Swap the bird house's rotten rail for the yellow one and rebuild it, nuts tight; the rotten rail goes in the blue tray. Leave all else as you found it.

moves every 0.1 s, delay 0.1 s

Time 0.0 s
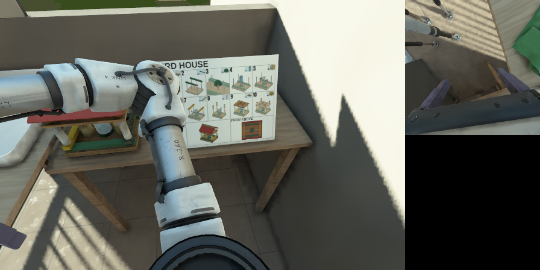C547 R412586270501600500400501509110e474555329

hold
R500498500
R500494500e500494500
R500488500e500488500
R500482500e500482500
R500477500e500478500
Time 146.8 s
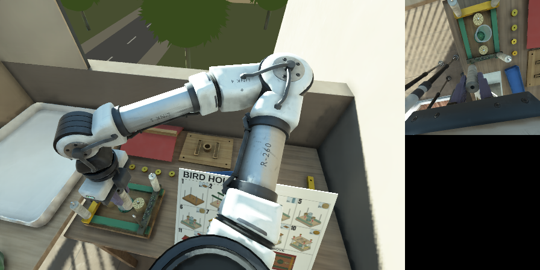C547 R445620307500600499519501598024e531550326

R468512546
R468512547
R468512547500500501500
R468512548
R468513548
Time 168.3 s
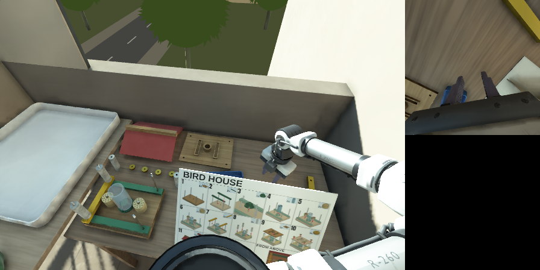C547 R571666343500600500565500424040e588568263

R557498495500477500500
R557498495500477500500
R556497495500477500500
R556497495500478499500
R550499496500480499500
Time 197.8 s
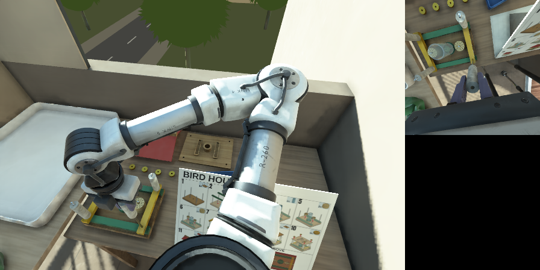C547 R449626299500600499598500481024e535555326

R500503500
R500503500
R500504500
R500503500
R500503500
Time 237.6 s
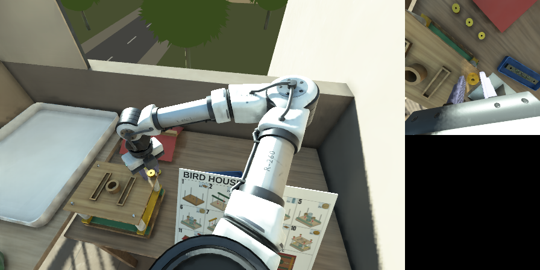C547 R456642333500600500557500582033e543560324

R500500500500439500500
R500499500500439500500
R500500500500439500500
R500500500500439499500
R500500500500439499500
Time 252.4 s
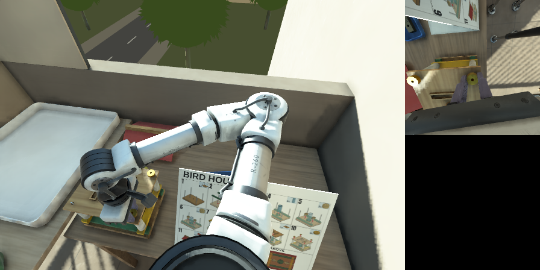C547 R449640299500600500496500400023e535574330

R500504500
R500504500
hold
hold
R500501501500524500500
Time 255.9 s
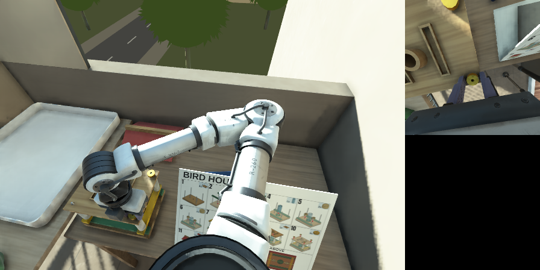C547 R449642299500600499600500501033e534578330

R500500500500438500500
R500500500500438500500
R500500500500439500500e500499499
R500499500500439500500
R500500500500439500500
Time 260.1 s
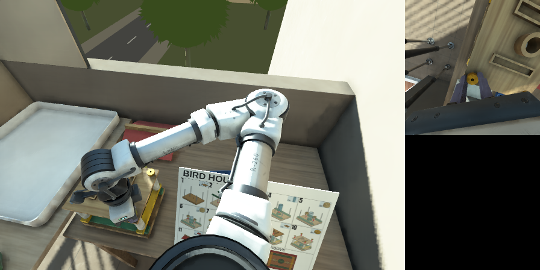C547 R449640299500600499482501598024e534571330

R500500500500561500500
R500500500500561500500e499500500
R500500501500562500500
R500500501500562501500
R500500500500561501500e499500499
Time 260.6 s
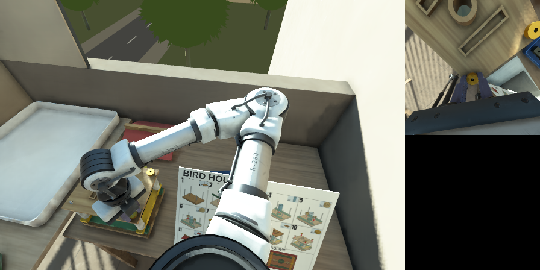C547 R449640299500600499578500562025e534570330

R500500500500561501500
R500500500500561500500
R500500500500561500500
R500500500500558501510
R500500500500543501508e500502499
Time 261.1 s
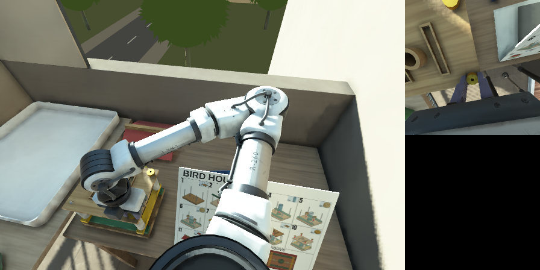C547 R449640299500600500592500462025e534569330

R500500500500521500500
R500500500500487500500
R500500500500457500500
R500500500500442500500
R500500500500439500500
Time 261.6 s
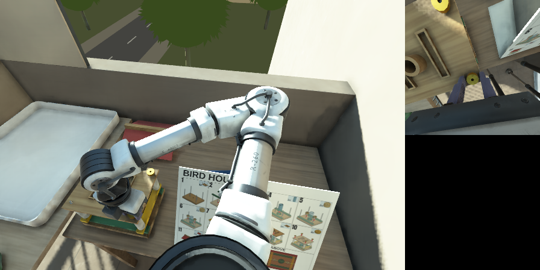C547 R449640299500600500600500491032e534570330

R500500500500439500500
R500500500500439500500
R500500500501439500500
R500500500501438500500
R500500500500438500500
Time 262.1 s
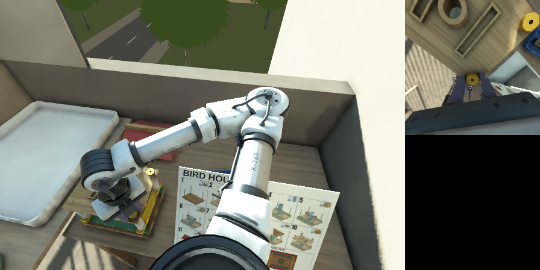C547 R449640299500600500555500584032e534570330

R500500500500439499500e499504501
R500500501500439499500
R500500500500439500500
R500500500500439500500
R500500500500439500500
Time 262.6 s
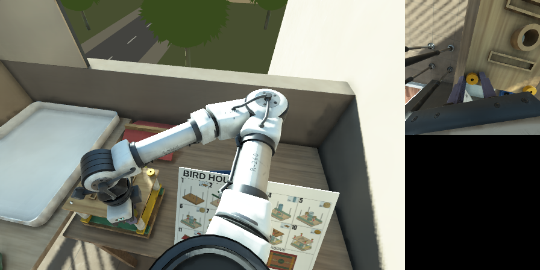C547 R449640299500600499452500588032e534571330

R500500500500438500500
R500500500500439500500
R500500500500439500500
R500500500501439500500e499503500
R500500500501438500500
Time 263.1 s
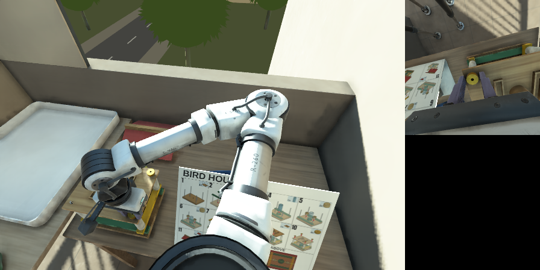C547 R449640299500600500400500498032e534572330

R500500500500438499500
R500500500500439499500
R500500500500439500500
R500500500500439500500
R500500500500442500484e500504500
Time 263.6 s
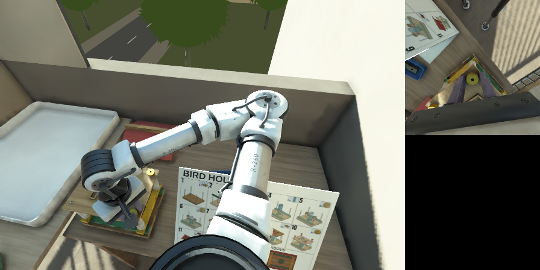C547 R449640299500600499455499411032e534572330

R500500500501457500500
R500500500501475500500
R500500501500490500500
R500500501500497499500
hold
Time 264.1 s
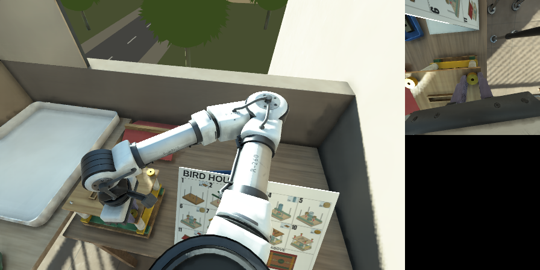C547 R449640299500600499497499400024e534573330

R500500500500500500500
hold
hold
R500500501500524500500
R500500501500548500500
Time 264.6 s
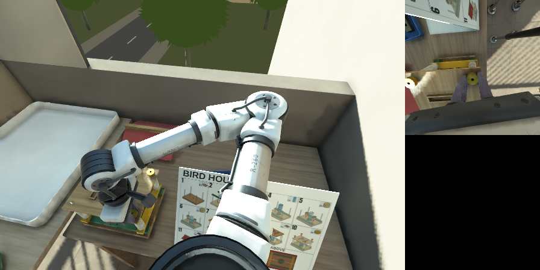C547 R449640299500600500486500401024e534573330

R500500501500561500500
R500500500500562500500e499500500
R500500500500562500500
R500500500500561501500
R500500500500561501504e502502500
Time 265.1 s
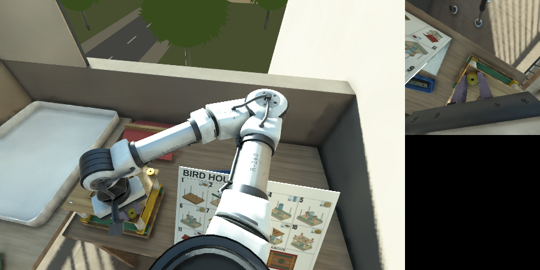C547 R449640299500600500406500466023e534571330

R500500500500561501500
R500500500500561501500
R500500500500562501500
R499500500500562501500
R499500500500561501500
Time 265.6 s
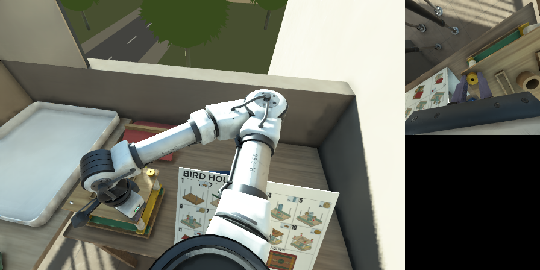C547 R449640299501600500426501567023e534571330

R499500500500561501500e502501500
R499500500500561501500
R499500500500561501500
R499500500500561501500
R499500501501562501500e501502500
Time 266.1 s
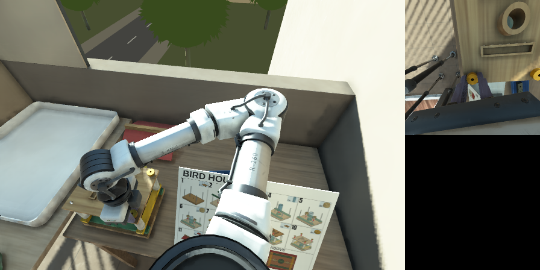C547 R449640299501600499524501597023e534571330

R499500501501562501500
R499500501501561501500
R499500501501561501500
R499500501500562501500
R499500501500562501500
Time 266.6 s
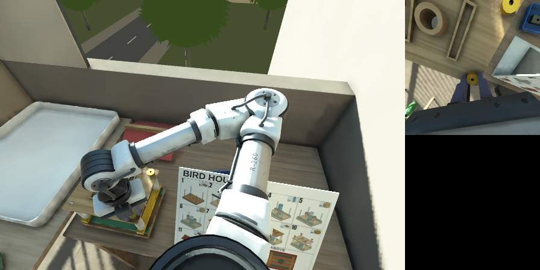C547 R449640299500600499597500524023e534571330

R499500501500561501500e499500499
R500500501500558500510
R500500501500543500500
R500500501501521500500
R500500501501487500500
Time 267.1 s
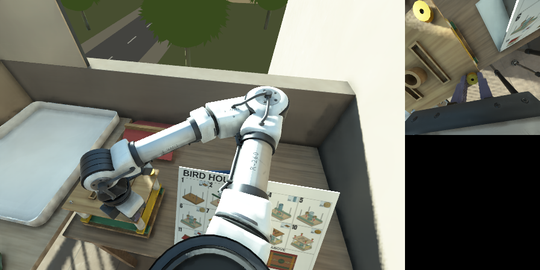C547 R449640299500600499584499445024e534569330

R500500501500457500500
R500500500500442500500
R500500500500439500500e500504500
R500500499500438500500
R500500500500438500500
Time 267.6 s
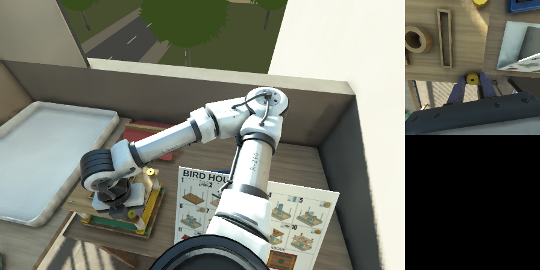C547 R449640299500600499594500534033e534571330

R500500500500439500500
R500500500500439500500
R500500500500439500500
R500500500501439500500
R500500500501439500500e499503500
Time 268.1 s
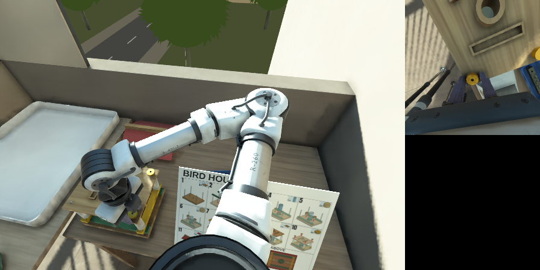C547 R449640299500600500515500599033e534571330

R500500500500438500500
R500500500500438500500
R500500500500439499500
R500500500500439499500
R500500500500439500500
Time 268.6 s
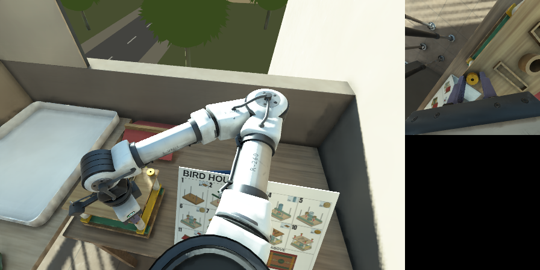C547 R449640299500600500419501559033e534571330

R500500500500439500500
R500500500500439500500e499504500
R500500500500439500500
R500500500500439500500
R500500500501438500500
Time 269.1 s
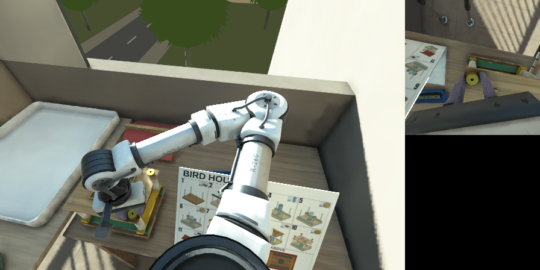C547 R449640299500600499410499456033e534572330

R500500500501438499500
R500500500500439499500
R500500500500442499480
R500500500500457500500
R500500500500479500500e500503500
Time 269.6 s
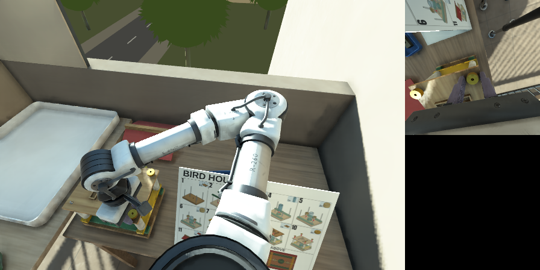C547 R449640299500600500488500401026e534572330

R500500500500513500500
R500500500500542500500
R500500500500557500500e502501501
R500500500500560501500
R500500500500560501500
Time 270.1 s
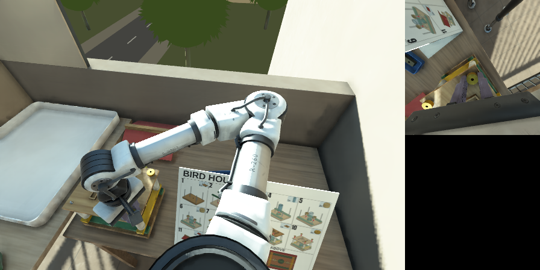C547 R449641299500600500431500428025e534573330

R500500500500560501500
R500500500500560501500
R500500500500560501500
R500500500500560501500
R500500500500559501500
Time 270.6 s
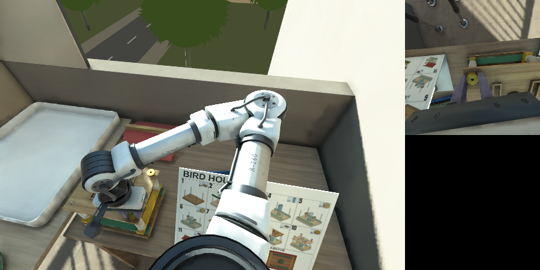C547 R449641299501600500403501526025e534572330

R499500500500559501500e502504500
R499500500500560501500
R499500500500560501500
R499500500500560501500
R499500500501560501500
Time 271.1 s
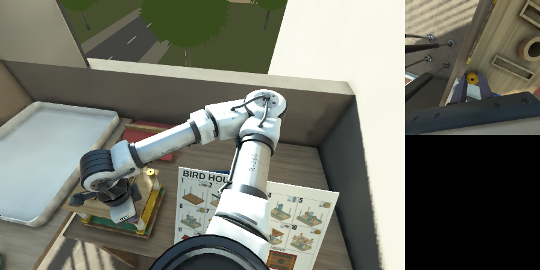C547 R449641299501600499474501597025e534572330

R499500500501560501500
R499500501501560501500e502502500
R499500501501557501500
R499500501501542501500
R499500501501525501500
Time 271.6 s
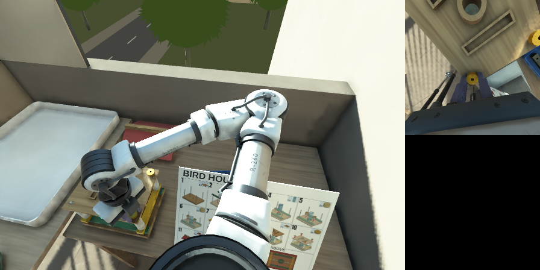C547 R449641299500600499565500576025e534571330

R499500501500511500500
R499500501500504500500
hold
hold
R499500501501501501517
hold
